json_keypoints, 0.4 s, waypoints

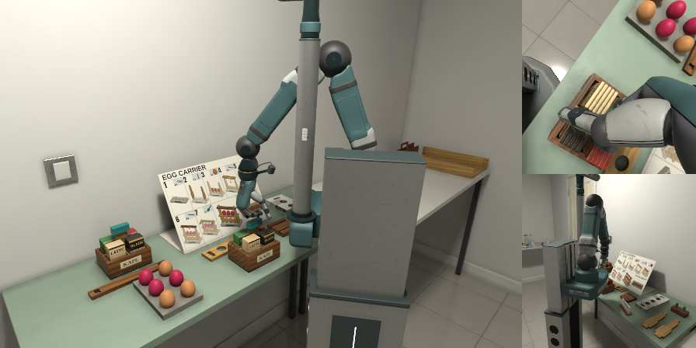R 66 318 171, 42 -43 -80, -56 58 -60, 0, tips 66 39 114, 21 43 117, 5 45 116. Base. Camera -970 131 692, 93 16 -34, 17 -98 0
{"arm": {"points": [16.1, 370.0, 266.9, 71.9, 312.7, 176.9, 60.8, 324.2, 164.9], "thumb": [66.5, 39.1, 114.1], "index": [20.7, 42.9, 117.2], "middle": [5.0, 44.7, 115.9]}, "base": [0.0, 0.0, 0.000]}

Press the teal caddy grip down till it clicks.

{"arm": {"points": [14.7, 368.1, 247.7, 70.4, 310.5, 157.8, 59.3, 322.0, 145.8], "thumb": [66.7, 38.7, 114.2], "index": [20.7, 43.0, 117.2]}, "base": [0.2, 0.0, 0.000]}
